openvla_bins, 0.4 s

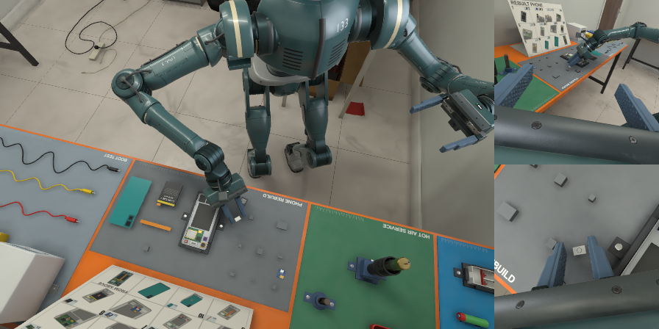R -30 153 779, 33 82 47, -86 46 -21, 29. L 441 -89 629, -94 33 0, -30 -84 45, 110. Base. Camera 797, -2 -44 -90

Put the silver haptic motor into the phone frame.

129 133 133 128 128 128 68 128 128 128 128 128 128 255 128 128 128
